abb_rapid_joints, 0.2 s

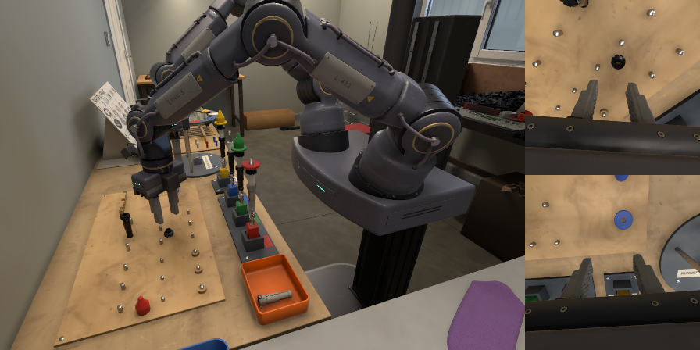R joints -3 40 -4 91 -22 51 14, 514 -218 903, -1 0 -100, 0 -100 0, 52. L joints -18 66 3 68 -27 56 -14, 563 1 842, 0 0 -100, -78 -63 0, 37. Torso joints 525. Base. Camera 531 612 1230, -29 -84 -45, -94 33 0
T_ROB_R: MoveAbsJ [-3.2,40.1,-4.4,91.1,-22.0,51.2,14.5], vmax, fine, tool0;
T_ROB_R: g_MoveTo 51.8;
T_ROB_L: MoveAbsJ [-18.5,65.9,3.4,68.0,-27.0,56.3,-13.8], vmax, fine, tool0;
T_ROB_L: g_MoveTo 36.7;
Set_torso [525.3];
Set_base [0.0,0.0,0.0];

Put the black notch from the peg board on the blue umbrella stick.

T_ROB_R: MoveAbsJ [0.3,46.9,-4.9,86.5,-22.3,47.6,11.9], vmax, fine, tool0;
T_ROB_L: MoveAbsJ [-18.2,67.2,5.5,66.2,-28.6,57.6,-21.3], vmax, fine, tool0;
Set_base [0.1,0.0,0.0];
